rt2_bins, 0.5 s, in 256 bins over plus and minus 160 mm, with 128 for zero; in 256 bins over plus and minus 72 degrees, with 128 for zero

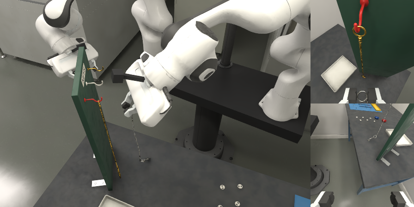R 555 -367 208, 17 83 -53, 98 -9 16, 80. L 739 -5 368, 58 -49 -65, -66 -75 -3, 15. Camera 1088 316 877, -57 -38 -73, -52 85 -4

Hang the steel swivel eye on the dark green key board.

0 128 128 128 128 128 128 0 100 111 172 117 117 127 223
